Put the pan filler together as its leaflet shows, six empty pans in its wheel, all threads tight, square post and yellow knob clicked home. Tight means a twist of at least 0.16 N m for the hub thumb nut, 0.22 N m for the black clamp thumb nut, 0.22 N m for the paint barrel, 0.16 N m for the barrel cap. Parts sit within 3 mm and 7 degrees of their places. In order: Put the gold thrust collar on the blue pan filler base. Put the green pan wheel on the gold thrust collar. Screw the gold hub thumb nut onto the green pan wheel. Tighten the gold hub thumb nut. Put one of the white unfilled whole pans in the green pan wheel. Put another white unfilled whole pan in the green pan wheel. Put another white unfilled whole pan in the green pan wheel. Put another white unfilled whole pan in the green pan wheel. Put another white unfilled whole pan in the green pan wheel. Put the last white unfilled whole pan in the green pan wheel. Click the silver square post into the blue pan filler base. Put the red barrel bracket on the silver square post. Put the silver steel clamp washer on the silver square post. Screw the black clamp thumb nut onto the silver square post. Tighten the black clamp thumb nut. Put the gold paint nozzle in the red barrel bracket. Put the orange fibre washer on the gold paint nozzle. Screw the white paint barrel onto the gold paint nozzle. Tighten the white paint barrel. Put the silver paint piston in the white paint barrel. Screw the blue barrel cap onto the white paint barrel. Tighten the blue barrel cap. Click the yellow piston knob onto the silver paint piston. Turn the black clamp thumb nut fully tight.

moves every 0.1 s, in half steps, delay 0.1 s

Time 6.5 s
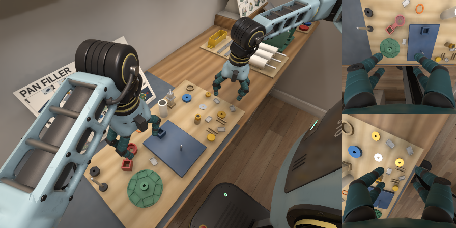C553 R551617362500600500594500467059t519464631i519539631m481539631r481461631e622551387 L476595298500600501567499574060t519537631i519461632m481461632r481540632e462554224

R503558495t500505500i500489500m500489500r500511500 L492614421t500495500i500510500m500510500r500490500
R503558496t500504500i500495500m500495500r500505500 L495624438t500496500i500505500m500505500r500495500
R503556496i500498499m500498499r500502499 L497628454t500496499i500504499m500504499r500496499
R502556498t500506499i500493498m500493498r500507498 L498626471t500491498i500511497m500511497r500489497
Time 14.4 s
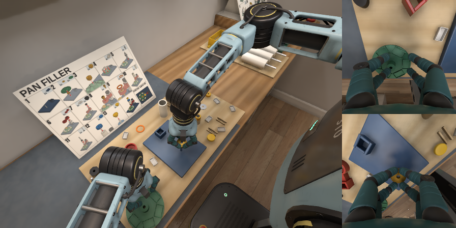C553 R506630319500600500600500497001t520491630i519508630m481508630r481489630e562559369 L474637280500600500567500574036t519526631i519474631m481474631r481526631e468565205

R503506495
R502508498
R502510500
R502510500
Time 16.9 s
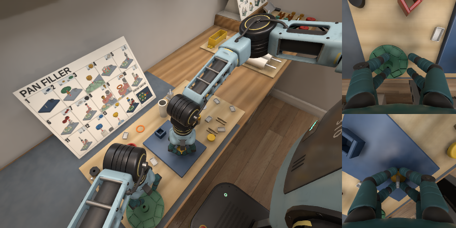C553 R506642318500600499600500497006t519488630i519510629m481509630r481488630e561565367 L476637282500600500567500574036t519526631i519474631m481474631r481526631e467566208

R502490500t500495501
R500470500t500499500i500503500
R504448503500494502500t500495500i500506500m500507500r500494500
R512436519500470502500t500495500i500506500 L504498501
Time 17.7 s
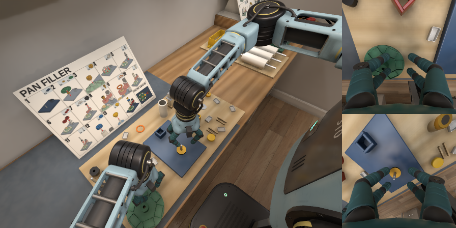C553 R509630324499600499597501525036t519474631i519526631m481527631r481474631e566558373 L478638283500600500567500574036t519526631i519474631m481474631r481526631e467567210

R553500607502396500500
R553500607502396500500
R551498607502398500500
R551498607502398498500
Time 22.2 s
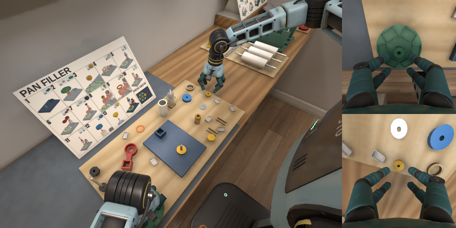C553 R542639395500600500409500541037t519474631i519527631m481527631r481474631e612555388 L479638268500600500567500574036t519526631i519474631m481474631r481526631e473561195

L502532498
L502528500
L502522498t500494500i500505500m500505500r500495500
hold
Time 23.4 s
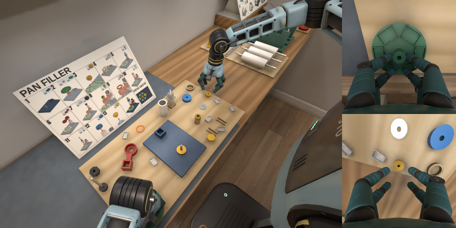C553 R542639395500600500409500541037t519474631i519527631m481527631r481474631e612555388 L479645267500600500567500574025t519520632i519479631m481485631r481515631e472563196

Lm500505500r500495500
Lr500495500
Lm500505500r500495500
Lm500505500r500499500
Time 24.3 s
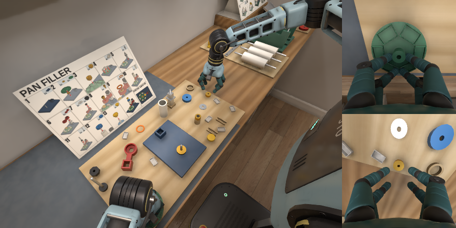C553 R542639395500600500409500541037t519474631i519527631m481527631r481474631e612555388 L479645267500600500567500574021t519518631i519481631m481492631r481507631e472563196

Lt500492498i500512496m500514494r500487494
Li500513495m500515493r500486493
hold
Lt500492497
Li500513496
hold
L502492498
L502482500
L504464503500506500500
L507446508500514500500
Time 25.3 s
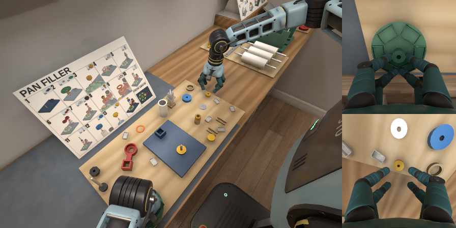C553 R542639395500600500409500541037t519474631i519527631m481527631r481474631e612555388 L479644267500600500567500574020t518517631i519481631m481492631r481507631e473563196

L517430528500520500500
L532424550500524500500t500491497i500515495m500516492r500484492
L546432575500526500500t500490496i500517493m500518490r500482490
L556446592500526500500t500488496i500519492m500520489r500480489e456518601
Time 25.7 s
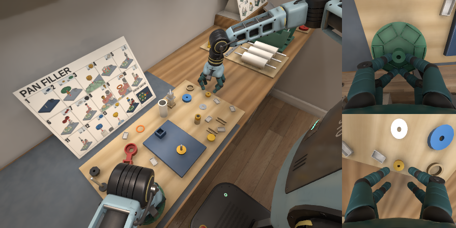C553 R542639395500600500409500541037t519474631i519527631m481527631r481474631e612555388 L482633271500600500574500567020t518517631i519481631m481492631r481506631e471562197

L561464601500526500500
L564476605500526500500
L566486606500526500500m500519490
L568492606502526500500
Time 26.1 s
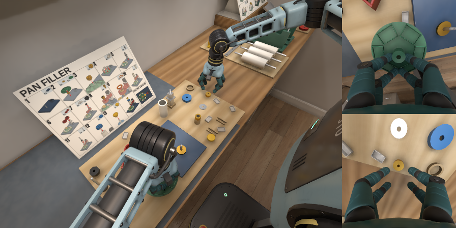C553 R542639395501600500409500541037t519474631i519527631m481527631r481474631e612555388 L492626288500600500584500555019t518517631i519482631m481492631r481506631e464566217

L566496604502526500500
L561502597502526500500
L547514575502526500500
L534524552502524500500
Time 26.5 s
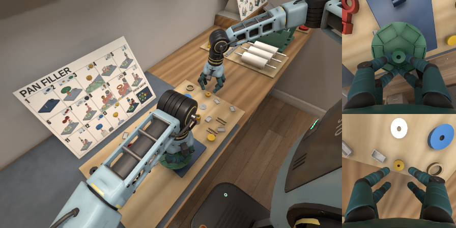C553 R542639395500600500409500541037t519474631i519527631m481527631r481474631e613555388 L503625307500600499591500541019t518517631i519482631m481492631r481506631e465570241

L517520526
L508512510502508498500
hold
hold
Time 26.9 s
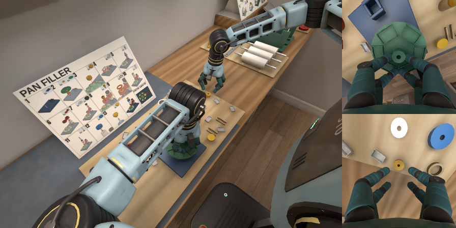C553 R542639395500600500409500541037t519474631i519527631m481527631r481474631e613555388 L507629314500600499595500531019t518517631i519482631m481492631r481506631e467572249

L499498496502500500500
hold
hold
L500500498
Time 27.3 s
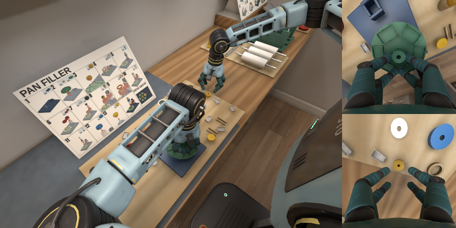C553 R542639395500600500409500541037t519474631i519527631m481527631r481474631e613555388 L507629314500600500595500530019t518517631i519482631m481492631r481506631e467572249

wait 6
L501498496
hold
hold
hold
L501500494500498500500
L500502492498496500500
L500506492
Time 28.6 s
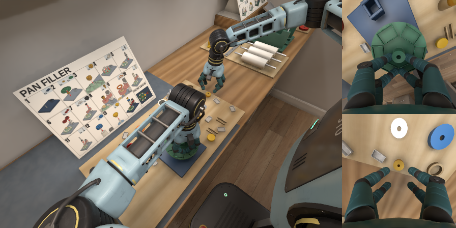C553 R542639395500600500409500541037t519474631i519527631m481527631r481474631e613555388 L507629313500600500595500530019t518517631i519482631m481492631r481506631e467572249

L501510494
L501512496
L500512498
L500516498
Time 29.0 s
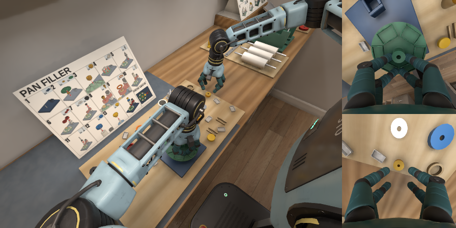C553 R542639395500600500409500541037t519474631i519527631m481527631r481474631e613555388 L507631313500600499595500532019t518517631i519482631m481492631r481506631e467573248

L501520496
L501520496
L500514498
hold
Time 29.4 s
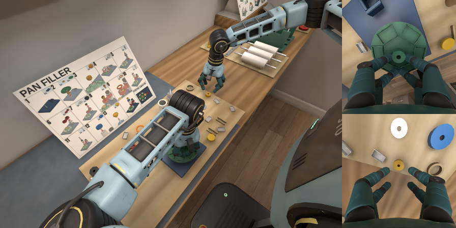C553 R542639395500600500409500541037t519474631i519527631m481527631r481474631e613555388 L507634313500600499595500532019t518517631i519482631m481492631r481506631e467574248

hold
hold
hold
L501514496
L501528496
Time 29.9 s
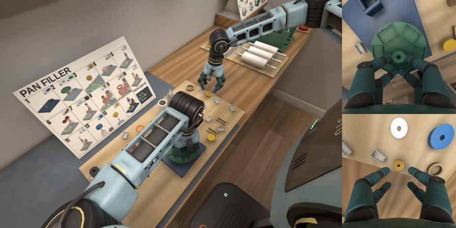C553 R542639395500600500409500541037t519474631i519527631m481527631r481474631e613555388 L507635313500600499595500532019t518517631i519482630m481492631r481506631e468575248

L501530496
L501520496t501489496i499519493m499519490r499480489
Li499519493m499519490r499480489
Li499519493m499519490r499480489
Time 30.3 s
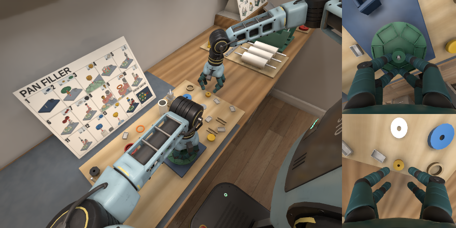C553 R542639395500600500409500541037t519474631i519527631m481527631r481474631e613555388 L507639313500600499595500532019t518517631i519482631m481492631r481506631e468576248

Li499519492m499519490r499480489
Li499519492m499519490r499480489
Li499519492m499519490r499480489
Lt500492497i499514495m499514493r499485492
R501506496 Lt500497499i500505499m500505498r500495498
R499516494 Lt500501500i500499500m500499500r500501500
R499526494 Lt500503500i500497500m500496500r500503500
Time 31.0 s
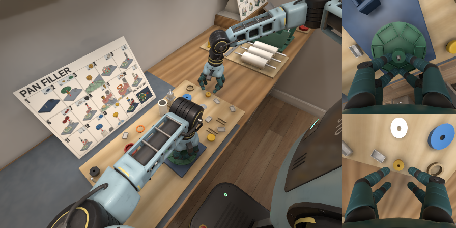C553 R542640395500600500409500541037t519474631i519527631m481527631r481474631e613555388 L507640313500600499595500532021t518518631i519481631m481492631r481507631e468576248

R499532494 L500498498t500505500i500495500m500494500r500506500
R499528496 L500496498t500510500i500490500m500484500r500518500
R501522496t500505500i500495500m500496500r500505500 L500490498t500505500i500494500m500488500r500514500
R500510498500500502500 L500472498500504500500t500506500i500493500m500486500r500515500
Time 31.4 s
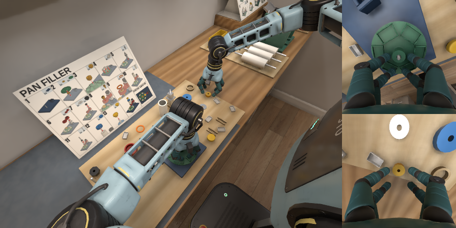C553 R542645394501600500409501541037t519474631i519527631m481527631r481474631e611557388 L507639312500600499595500532035t518525631i519474631m481482631r481517631e468576248

Rt500505500i500495500m500496500r500505500 L495452495500510500500t500502500i500499500
Rt500505500i500495500m500496500r500505500 L468442479500528500500
Rt500505500i500495500m500496500r500505500 L437444460500546500500
Rt500505500i500495500m500496500r500505500 L408462444500560500500
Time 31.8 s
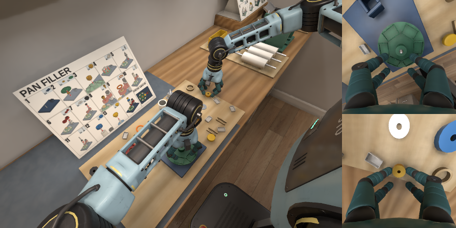C553 R542646394500600500409500541024t519480631i519521631m481522631r481480631e611558388 L504632311500600499598500522041t518528631i519471631m481472631r481528631e467573247

Rt500500499i500500499m500496501r500505500 L393480437500566500500
Rt500499499i500500499m500496500r500505500 L386492431500566500500
Rm500496500r500505500 L384498429500566500500
Rm500495500r500505500 L384498429500566500500
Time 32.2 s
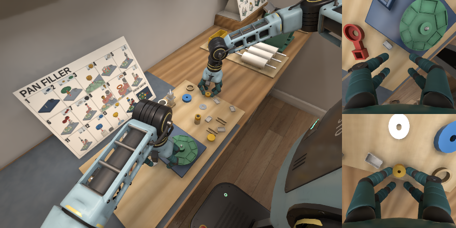C553 R542646394500600500409500541025t519480631i519521631m481517631r481486631e611558388 L486628300500600500599500483040t518528631i519472631m481471631r481528631e463566230

Ri500501500m500495500r500505500 L386500431500568500500
Rm500495500r500505500 L389502434498568500500
Rm500495500r500505500 L397506437500568500500
Rm500495500r500505500 L419514450500566502500
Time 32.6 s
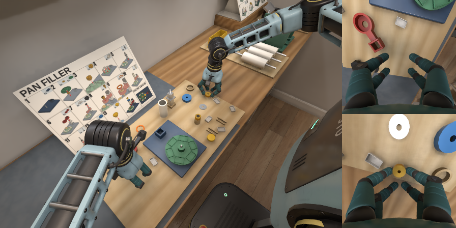C553 R542646394500600500409500541025t519480631i519522631m481512631r481492631e611558388 L466628289501600500584500446040t518528631i519472631m481471631r481528631e464562214

Rm500495500 L444522464500562502500
Rt500499500m500495500 L472520480500544502500
Rt500503500i500495499m500495498r500505498
Rt500510497i500485495m500486493r500515492
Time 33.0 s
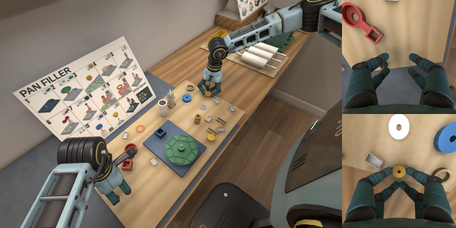C553 R542646394500600500409500541026t519480631i519522631m481508632r481494632e611558388 L456632283500600500562500421040t518528631i519472631m481471631r481528631e466561209

Rt500504500i500496500m500497499r500502499
Rt500504499i500494499m500492497r500508497
Rt500510496i500484494m500483491r500517491
Rt500516493i500475488m500474484r500526484
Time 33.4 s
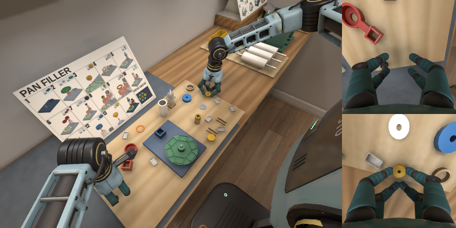C553 R542646394500600500409500541022t519482631i519520631m481507631r481495631e611558388 L456632283500600500561500421040t518528631i519472631m481471631r481528631e466561208

Ri500475489m500475485
Rm500475485
L502498500
hold
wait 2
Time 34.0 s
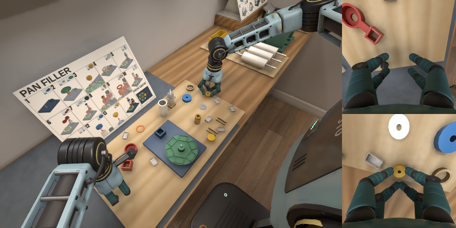C553 R542646394500600500409500541019t519483630i519519630m481506631r481496631e611558388 L456632283500600500561500421040t518528631i519472631m481471631r481528631e466561209

R502492498
R502482498500498500500
R501462496500492500500
R496442489500486500500
R483424466500480500500
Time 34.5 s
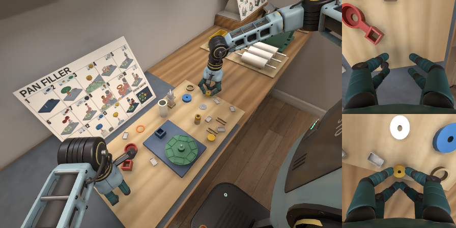C553 R542644394500600500408500539019t519483630i519519630m481506631r481496631e612557388 L456632283500600500561500421040t518528631i519472631m481471631r481528631e466561209

R472418441500474500500 L502500498
R457428415500472500500
R448444399500472500500e447476501
R442462388500472500500e427484497
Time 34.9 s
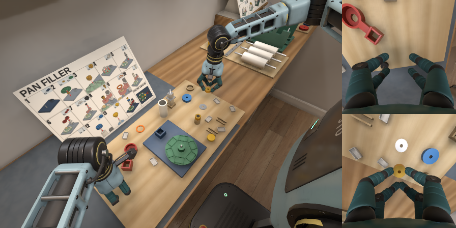C553 R537631386500600500403500526019t519483630i519519630m481506631r481496631e611553388 L456632283500600500561500421040t518528631i519472631m481471631r481528631e466561209

R441476381500470500500e420488493
R442486379498470500500e409496485
R442492379498472500500
R441496381498472500500
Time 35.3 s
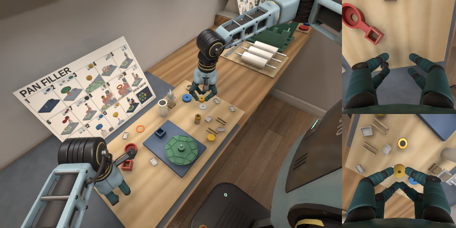C553 R526626366500600500400500509019t519483630i519519630m481506631r481496631e597550387 L456632283500600500561500421040t518528631i519472631m481471631r481528631e466561209

R441496381500472500500
R442498379500470502500
R442500379500472502500
R443502384498472502500
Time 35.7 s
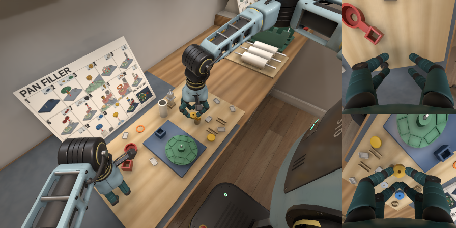C553 R516625345501600501400501491019t519483630i519519630m481506631r481496631e580551381 L456632283500600500561500421040t518528631i519472631m481471631r481528631e466561209

R447508391498472502500
R458518416498474502500
R475528444500478502500
R489526473500484502500
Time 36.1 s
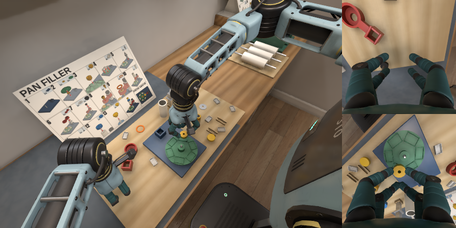C553 R506627326501600500403501475019t519483630i519519630m481506631r481496631e564554372 L456632283500600500561500421040t518528631i519472631m481471631r481528631e466561209

hold
hold
hold
hold
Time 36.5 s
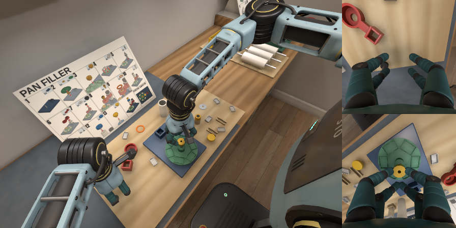C553 R504630323500600500405500468019t519483630i519519630m481506631r481496631e562556369 L456632283500600500561500421040t518528631i519472631m481471631r481528631e466561209

hold
L502498500
Rt500514495i500475488
hold
hold
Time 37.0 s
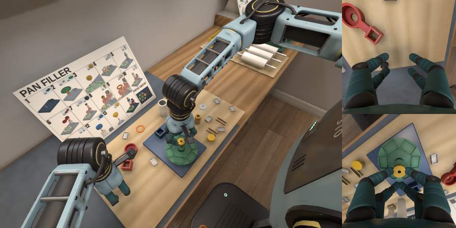C553 R504630323500600500405500468019t519483630i519519630m481506631r481496631e562556369 L456632283500600500561500421040t518528631i519472631m481471631r481528631e466561209

hold
hold
R504498501
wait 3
R505500497
R506502493
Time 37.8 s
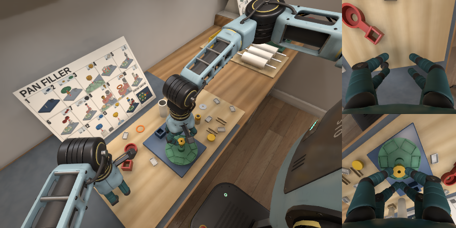C553 R504630323500600500405500468019t519483630i519518630m481506631r481496631e562556369 L456632283500600500561500421040t518528631i519472631m481471631r481528631e466561209

R506506493498500502500
R503510496
R502512500
R502512500500500500500
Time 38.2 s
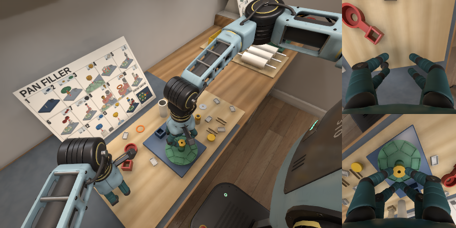C553 R504631322500600499405499468019t519483630i519518630m481506631r481496631e562556369 L456632283500600500561500421040t518528631i519472631m481471631r481528631e466561209

R502510500
R502508500
R504508501
R504508499
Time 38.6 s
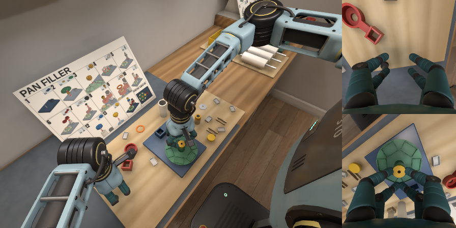C553 R504633322500600499405500468019t519483630i519518630m481506631r481496631e562557369 L456632283500600500561500421040t518528631i519472631m481471631r481528631e466561209

R504506499
hold
hold
R511500498500546500500
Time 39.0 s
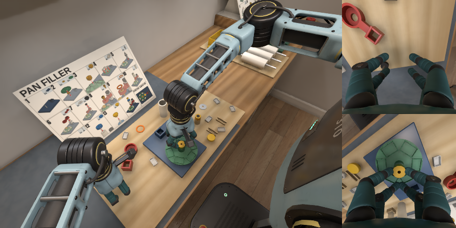C553 R504634322500600499405499468019t519483630i519518630m481506631r481496631e562558369 L456632283500600500561500421040t518528631i519472631m481471631r481528631e466561209

R518500500500594500500e505498505
R523500497500628500500
R524500493500638500500
R523502488500640500500
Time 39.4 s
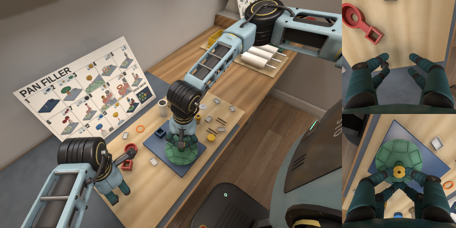C553 R506634322499600500402499521019t518483630i519518630m481506631r481496631e563557370 L456632283500600500561500421040t518528631i519472631m481471631r481528631e466561209

R519500486500642500500
R516500483500642500500
R512500480498640500500
R506500479500640500500
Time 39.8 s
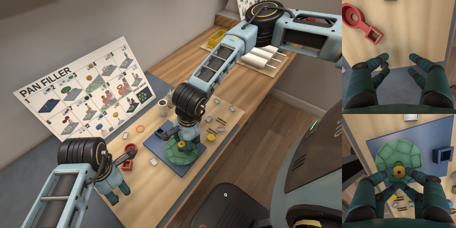C553 R509634320499600500452499588019t518483630i519518630m481506631r481496631e563559370 L456632283500600500561500421040t518528631i519472631m481471631r481528631e466561209

R503500478500640500500
R498500479500640500500
R494500480500640500500
R489500483500640500500
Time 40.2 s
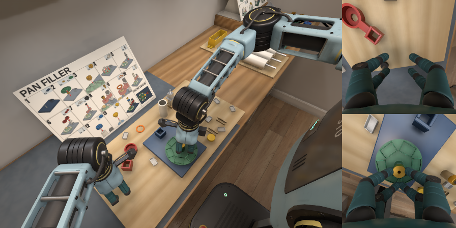C553 R509634316500600501534500594019t518483630i519518630m481506631r481496631e562562369 L456632283500600500561500421040t518528631i519472631m481471631r481528631e466561209

R486500487500640500500
R484500490500640500500
R483500494500640500500
R482500498500640500500
